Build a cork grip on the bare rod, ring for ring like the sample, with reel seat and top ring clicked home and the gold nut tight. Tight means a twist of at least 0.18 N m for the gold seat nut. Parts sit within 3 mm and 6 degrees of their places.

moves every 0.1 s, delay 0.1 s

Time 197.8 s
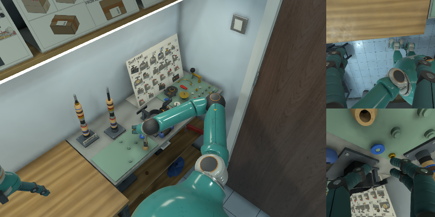C544 R480749463477577559403483483037t500472646i512526647m488526646e563693455 L411665323500600501577499564126t500575645i512426647m488426647e423646259

R499513499
R500515499
R500515500
R500513500t500505500i500495500m500497501
R500509500t500506500i500494500m500496501
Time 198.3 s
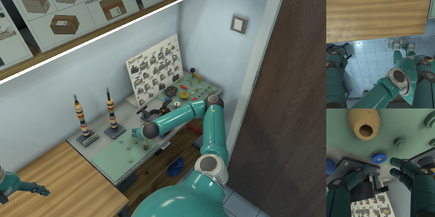C544 R479756463476578559403483483037t500472646i512526647m488526646e562697455 L411665323500600501577499564126t500575645i512426647m488426647e423646259

R500504500t500506500
Rt500502500i500499500m500498500
Rt500505498i500496499m500496499
Rt500509497i500493498m500494498
hold
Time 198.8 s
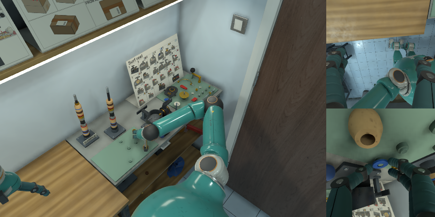C544 R479758463477578559403483483028t500477646i512522647m488522647e561698455 L411665323500600501577499564126t500575645i512426647m488426647e423646259

Rt500503499i500495498m500499499
R500495500500499500500t500503499i500493498m500499500
R500488500500497500500m500501500
R499478500500492500500
R498471502500487500500
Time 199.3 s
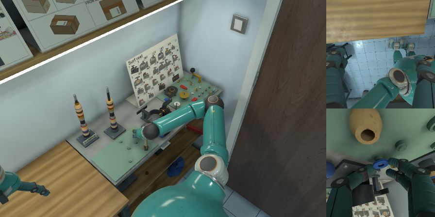C544 R479756463475578558403483481024t500479645i512522647m488518645e563697455 L411665323500600501577499564126t500575645i512426647m488426647e423646259

R495467504499484500500
R491466505499482500500
R489465507500481500500e515482492
R489465507500482500500
R489465507500482500500
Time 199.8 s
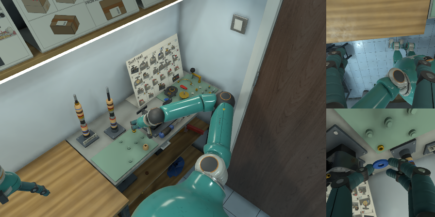C544 R475738464459578548413484453024t500479645i512522647m488518645e572687451 L411665323500600501577499564126t500575645i512426647m488426647e423646259

R489465507500481500500
R489466507500481500500
R489466506500482500500
R489465507500482500500
R489465507500481500500
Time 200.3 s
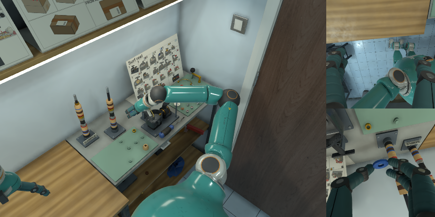C544 R469719467445578531435484426024t500479645i512522647m488518645e575683449 L411665323500600501577499564126t500575645i512426647m488426647e423646259

R488466507500481500500
R488466507500482500500e484493503
R488466507500482500500e481492503
R488465507500482500500
R488466507500482500500
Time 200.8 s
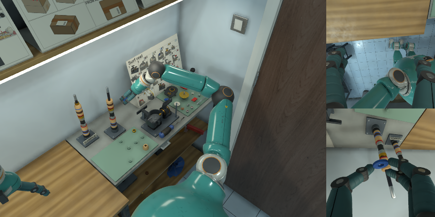C544 R462699471438578510464483408024t500479645i512522647m488518645e567679451 L411665323500600501577499564126t500575645i512426647m488426647e423646259

R486467507501482500500
R481471506501487500500
R476477505500492500500t500504499m500499500
R472486505t500505499i500492498m500498500
R470494504t500503499i500493498m500499500
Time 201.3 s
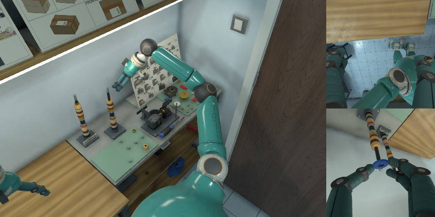C544 R453682474438578492491483402024t500479645i512522647m488518645e548675451 L411665323500600501577499564126t500575645i512426647m488426647e423646259

R475499503t500504499
R484501502m500501500
R493501501
hold
R500500500
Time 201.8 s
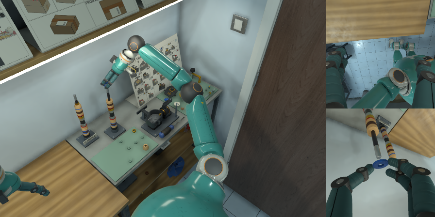C544 R441681475438578492491483402024t500479645i512521647m488517645e535673449 L411665323500600501577499564126t500575645i512426647m488426647e423646259

hold
hold
R499503501498500501500
R499506502497500501500
R499508501498500500500e501501501
R500508500
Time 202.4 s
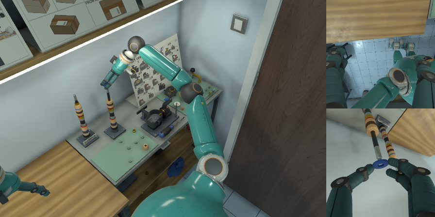C544 R441682475437577491491481402024t500479645i512521647m488518645e535675450 L411665323500600501577499564126t500575645i512426647m488426647e423646259

R501507500
R500507500
R500509500
R500513500
R500520500
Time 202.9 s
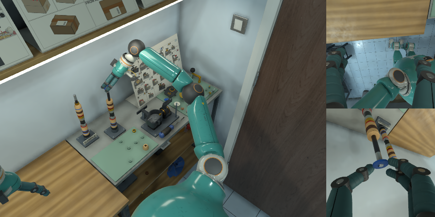C544 R441687475437577490491481402024t500479645i512521647m488518645e537676451 L411665323500600501577499564126t500575645i512426647m488426647e423646259

R500526500
R500528500
R500528500
R500522500e506508503
R500515500t500502499i500495498e506503501
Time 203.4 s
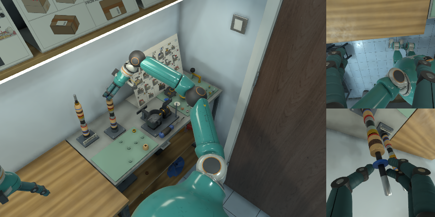C544 R441700475437577490491481402024t500479645i512522647m488518645e542683453 L411665323500600501577499564126t500575645i512426647m488426647e423646259

R500509500t500501500i500498500
R500505500t500499500i500501500m500501500
Rt500498500i500502500m500502500
Rt500497500i500503500m500504500
Rt500496500i500504500m500505500
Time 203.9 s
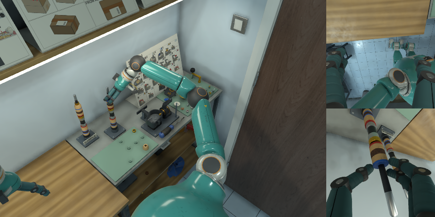C544 R441705475437577490491481402026t500478645i512523647m488518645e543685454 L411665323500600501577499564126t500575645i512426647m488426647e423646259

Ri500503500
Rt500497500m500504501
R503500501m500503501
R509499501m500503501
R518499501
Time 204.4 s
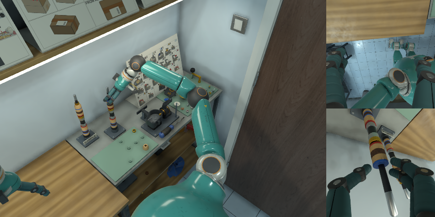C544 R441705475437577490491481402035t500473645i512526647m488524646e544685454 L411665323500600501577499564126t500575645i512426647m488426647e423646259

R527499502t500501500i500498500m500500501
R531505498t500503499i500497499m500498499
R530515490t500506499i500494499m500495499
R527526483t500501500i500499500m500499500
R525532478
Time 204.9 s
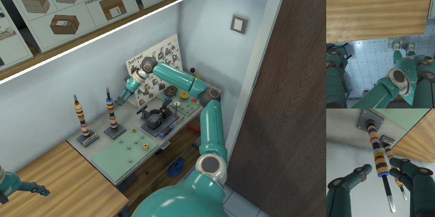C544 R455708474437577491491481402032t500475645i512524646m488524646e558686454 L411665323500600501577499564126t500575645i512426647m488426647e423646259

R524536475e538503491
R524536475m500501500
R525536475501499500500
R525536475
R525537475500500499500
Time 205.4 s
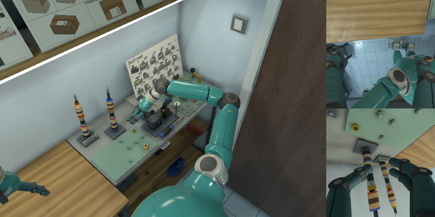C544 R469727461437577491491482402032t500475645i512524647m488524647e579689449 L411665323500600501577499564126t500575645i512426647m488426647e423646259

R524536475
R522533477
R518527482
R514521486
R509514491
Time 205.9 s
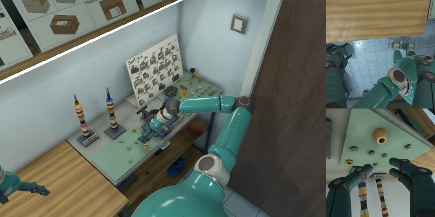C544 R482745448437577491491482402032t500475645i512524647m488524646e592688443 L411665323500600501577499564126t500575645i512426647m488426647e423646259

R505507495
hold
hold
R500501500
R499504500501500500500
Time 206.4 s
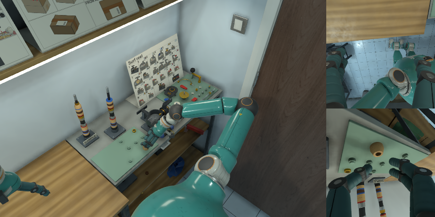C544 R485749446438578491491482402032t500475645i512524647m488524646e594687442 L411665323500600501577499564126t500575645i512426647m488426647e423646259

R499508500
R500512499
R500515499
R500514499
R500512500t500504500i500495500m500496500
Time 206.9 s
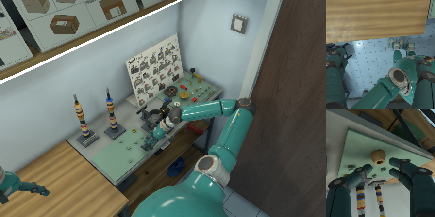C544 R484755445437578492491482402032t500475645i512524647m488524646e593689443 L411665323500600501577499564126t500575645i512426647m488426647e423646259

R500508500m500495500
R500504500t500504500i500495500
Rt500504500i500495500m500495500
R500501500t500501500i500498499m500499500
Rt500504498i500496498m500498499
Ri500495498
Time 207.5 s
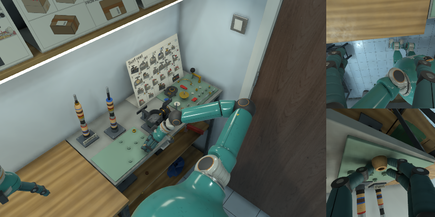C544 R484758445437578492491482402024t500479646i512520647m488518646e592690443 L411665323500600501577499564126t500575645i512426647m488426647e423646259

R500500500t500506498i500494498m500497499
R500495500t500505499i500494499
R500488500
R498478502
R495468505t500502500
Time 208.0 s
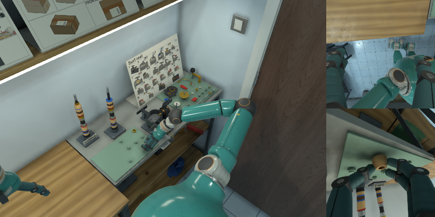C544 R484754446438578492491482402020t500481645i512519647m488516645e593690443 L411665323500600501577499564126t500575645i512426647m488426647e423646259

R490460510t500501500i500496499m500501501
R484455515e488494506
R481452517
R480451518
R481452518
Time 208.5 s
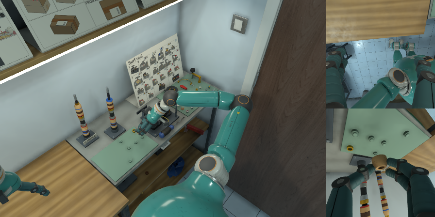C544 R477731452438578492491483402021t500480645i512519647m488517646e588686445 L411665323500600501577499564126t500575645i512426647m488426647e423646259

R481452519
R480452519
R480452518e468491510
R481453518e467489508
R481453518e464486506
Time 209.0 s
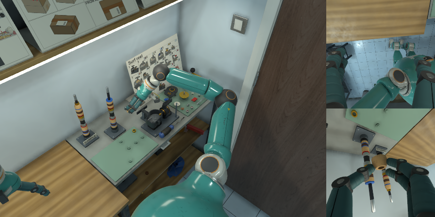C544 R466704462438578492491482402021t500480645i512519647m488517646e573684451 L411665323500600501577499564126t500575645i512426647m488426647e423646259

R480454518500500500500e461485504
R480456517e460483501
R478465515
R475475513
R471486511t500504499i500496499m500499499
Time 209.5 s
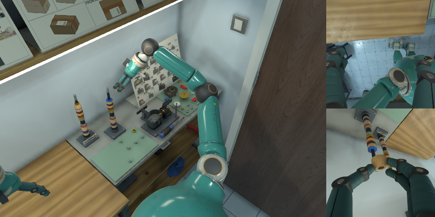C544 R454681471438578491492482402020t500480645i512519647m488517646e551676452 L411665323500600501577499564126t500575645i512426647m488426647e423646260

R469495510i500495499m500498499
R475499507t500505499
R484501504t500504499
R493501502t500503499
Rt500502499m500501500
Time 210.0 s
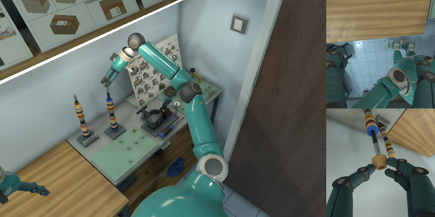C544 R441679475438578491492482402019t500481645i512519647m488515645e534673449 L411665323500600501577499564126t500575645i512426647m488426647e423646259

R500500500
Ri500495498
R500501500499500501500
R501502501497500501500
R501504501496500500500
R500506500
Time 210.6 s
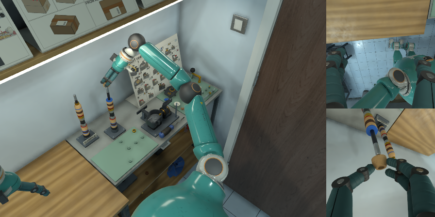C544 R442679475437577489491480402020t500480645i512519647m488516646e534673449 L411665323500600501577499564126t500575645i512426647m488426647e423646259

R500508500499500500500
R500508500
R500509500
R500515500
R500522500e510509505
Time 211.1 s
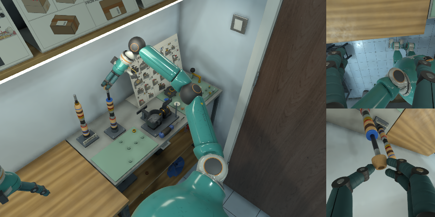C544 R441684475437577488491478403020t500480645i512519647m488516646e535676450 L411665323500600501577499564126t500575645i512426647m488426647e423646259

R500529500e514511505
R501532500e513515506
R500528501
R500518501t500502499i500497499
R500511500t500501500i500499500
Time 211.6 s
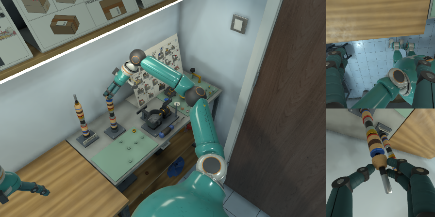C544 R441699475437577488491478403020t500481645i512519647m488516646e541683453 L411665323500600501577499564126t500575645i512426647m488426647e423646259

R500505500t500499500i500501500m500501500
Rt500497500i500502500m500503500
Rt500496500i500503500m500504500
Rt500496500i500503500m500505500
Ri500503500m500504500
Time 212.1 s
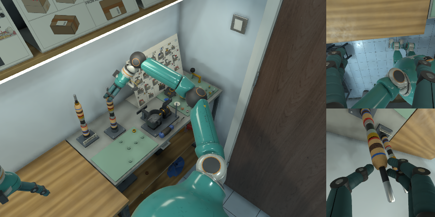C544 R442701475437577488491478403026t500478645i512522647m488519646e542684454 L411665323500600501577499564126t500575645i512426647m488426647e423646259

Rt500498501i500503500m500504501
R500500500t500492503i500509502m500509503
Rt500479505i500524504m500523505
Rt500460503i500539502m500540503
Rt500460499i500540498m500542499
Rt500468495i500529496
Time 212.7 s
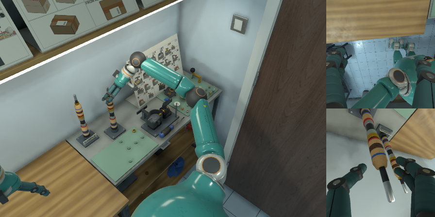C544 R442701475437577488491478403070t500456650i512544651m488542651e542684454 L411665323500600501577499564126t500575645i512426647m488426647e423646259

Rm500517496
hold
hold
R506500500t500504499i500497499m500497499
R513499501t500512500i500489500m500488500
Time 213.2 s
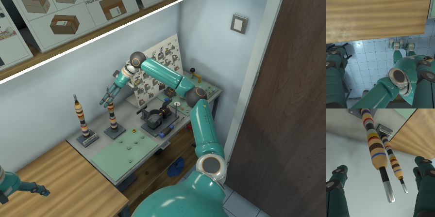C544 R442701475437577488491478403126t500425646i512573647m488574647e542684454 L411665323500600501577499564126t500575645i512426647m488426647e423646259

R522499502t500512500
R528501502t500511500i500490499m500490499
R525506502500504499500t500508500i500490499m500490499
R517513501499508499500i500490500m500490500
R510517500499513499500t500505500i500488500m500488500
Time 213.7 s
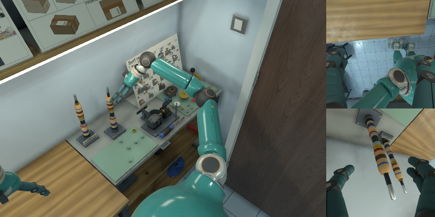C544 R453702476437577490489478403101t500440646i512558647m488558647e553685454 L411665323500600501577499564126t500575645i512426647m488426647e423646259

R506518499499516499500t500505500i500488499m500488499e520498497
R505518498499517499500t500507500i500489496m500489496
R505517498499517499500t500508500i500488490m500488490
R504518499499518498500t500509499i500487485m500487485
R504518499499518498500t500509496i500489488m500489488
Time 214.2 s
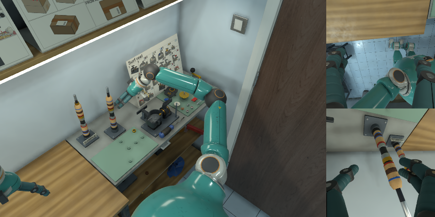C544 R457712476438578507461477411075t500449646i512541643m488540643e563686453 L411665323500600501577499564126t500575645i512426647m488426647e423646259

R504518499499517499500t500509493i500490493m500490493
R504518499499517499500t500509489i500490497m500490497
R504518499499518498500t500512487i500494499m500494499
R504519499499518498500t500510490i500495500m500495500
R504518499499518499500t500508494i500496500m500496500
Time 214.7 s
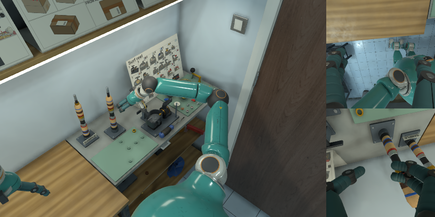C544 R459722476446580525433477429043t500465635i512524631m488524631e565686453 L411665323500600501577499564126t500575645i512426647m488426647e423646259

R504518499498518499500t500506498i500496500
R504519499498518498500t500506500e490501502
R503519498499518498500t500507501e489500502
R503517499499518499500t500504500
R503518499499517499500t500502500
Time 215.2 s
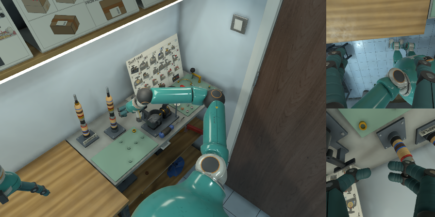C544 R462732476459583539413477457028t500476629i512520630m488521630e560687454 L411665323500600501577499564126t500575645i512426647m488426647e423645259

R504518499499517498500i500499500m500499500
R504519499499518498500t500502499i500497499m500497499
R503519499499518499500t500501500i500499500m500499500
R503519499499517499500i500501500
R505521499499511499500
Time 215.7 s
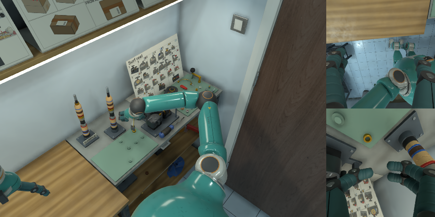C544 R464742475476584548403479489023t500479629i512518630m488519630e553691455 L411665323500600501577499564126t500575645i512426647m488426647e423646259

R507523500500505499500m500501500
R507519500
R505513499500501500500
R503507500
hold
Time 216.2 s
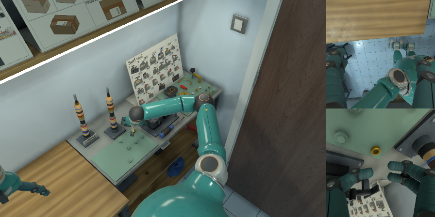C544 R467753475483585550402480500024t500479629i512520630m488520630e551695456 L411665323500600501577499564126t500575645i512426647m488426647e423646259

R500500500
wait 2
R499503500
R499508499
R499513499e497501500
R499515499e496502500
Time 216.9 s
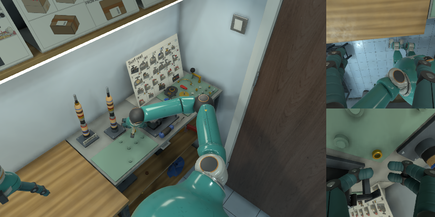C544 R467756475483585550402480500024t500479629i512520630m488520630e551696456 L411665323500600501577499564126t500575645i512426647m488426647e423646259

R499513499e499507501
R500513499e500508501
R500507500e499502500
R499503500
R500503500
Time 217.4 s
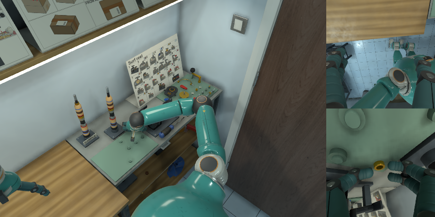C544 R467761475483585550402480500024t500479629i512520630m488520630e550698456 L411665323500600501577499564126t500575645i512426647m488426647e423646259

hold
Rt500504500i500496500m500496500
Rt500505500i500495500m500495500
hold
Ri500495500m500495500
Rt500502500i500495500m500495500
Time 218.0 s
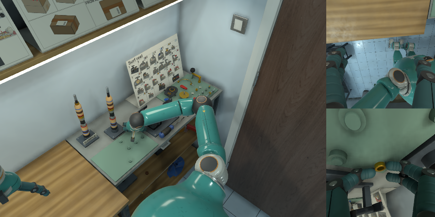C544 R467762475483585550402480500016t500483629i512516630m488516630e550698456 L411665323500600501577499564126t500575645i512426647m488426647e423646259

Rt500498500
Ri500501500m500495500
Rt500498500m500495500
Rm500495500
Rm500495500
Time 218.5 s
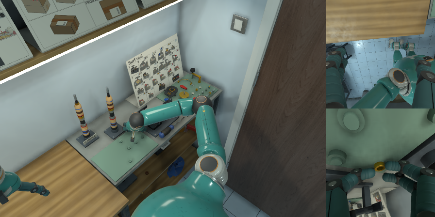C544 R467762475483585550402480500014t500482629i512516631m488509630e550698456 L411665323500600501577499564126t500575645i512426647m488426647e423646259

Rt500502500i500499500m500500499
Rt500504499i500497499m500499499
Rt500505499i500496499m500499499
hold
Rt500503499i500495499
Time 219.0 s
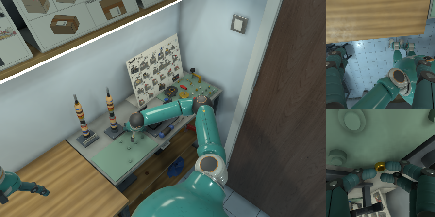C544 R467762475483585550402480500009t500485629i512516630m488506630e550698456 L411665323500600501577499564126t500575645i512426647m488426647e423646259

Rt500503499m500499500
hold
R500500500m500499500
R500495500t500504498i500494498
R500488500
R500477501t500503499i500495498
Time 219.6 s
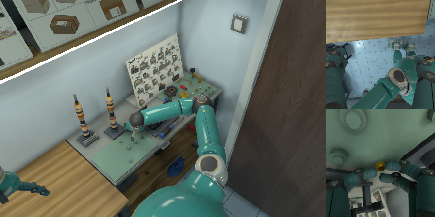C544 R467761475483585550402480500007t500486629i512516631m488504629e550698456 L411665323500600501577499564126t500575645i512426647m488426647e423646259

R500470500t500502499m500501500
R498466500500499500500
R497466500500496500500i500496499
R497469501500490500500
R496473501500485500500
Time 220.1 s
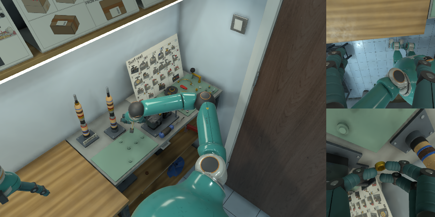C544 R466744475480585549402480495008t500485630i512515631m488505629e551692455 L411665323500600501577499564126t500575645i512426647m488426647e423646259

R495475501500483500500
R495475501499482500500
R495475501500481500500
R495474501500481500500
R496475501500482500500e508491497
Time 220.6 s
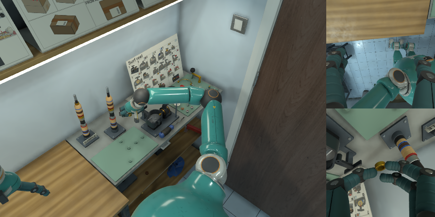C544 R463729475465585540409480463008t500485630i512515631m488505629e558687454 L411665323500600501577499564126t500575645i512426647m488426647e423646259

R495475501500482500500e506490497
R495475501499482500500
R495475501499481500500
R495475501500481500500
R495475501500482500500
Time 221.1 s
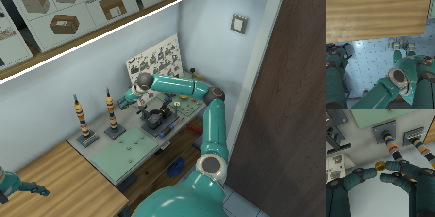C544 R460715475454585525428480434008t500485630i512515631m488505629e560683453 L411665323500600501577499564126t500575645i512426647m488426647e423646259

R494475501500482500500
R494475501500482500500
R495475501500482500500
R495475501500481500500
R495475501500481500500
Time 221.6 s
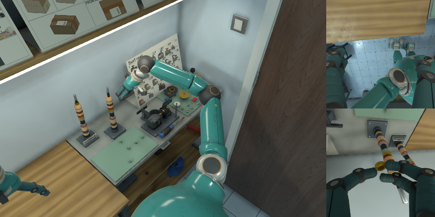C544 R457701475448585508454480413008t500485630i512515631m488505629e555681453 L411665323500600501577499564126t500575645i512426647m488426647e423646259

R494475501500482500500
R493475501500482500500
R492475501500483500500
R487477500500487500500e470485492
R481480499501492500500
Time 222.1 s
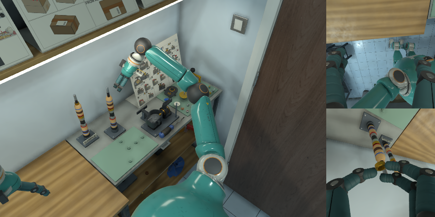C544 R453687475448585490486479403008t500485630i512515631m488505629e542677452 L411665323500600501577499564126t500575645i512426647m488426647e423646259

R474486499501496500500
R470494498
R475499498
R484501500
R492501500
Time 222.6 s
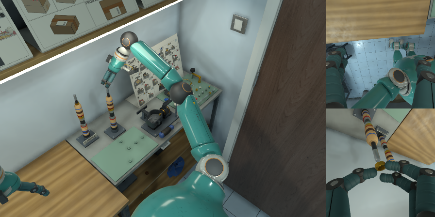C544 R440682474449585487491480402008t500485630i512515631m488505629e524671445 L411665323500600501577499564126t500575645i512426647m488426647e423646259

hold
hold
hold
R501503502497500501500
R501507503495500501500
R500508502
